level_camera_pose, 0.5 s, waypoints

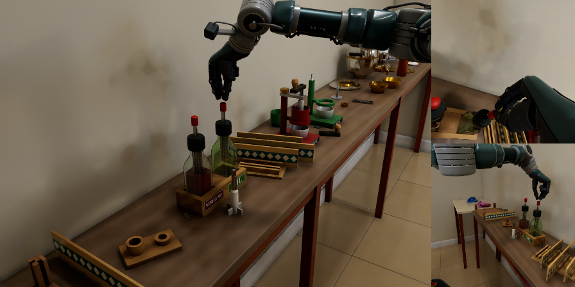R 8 270 899, -1 100 0, -57 0 82, 0, tips 15 39 125, 24 55 125, 6 51 126, -10 40 66, -22 39 59. Base. Camera 533, -2 41 91, 100 4 0
R502567475499600500443500582000t500500500i500500500m500500500r500500500l500500500 B500500500

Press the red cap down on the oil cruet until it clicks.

R502569475t501514496i499492498m500494497r500500497l501500497
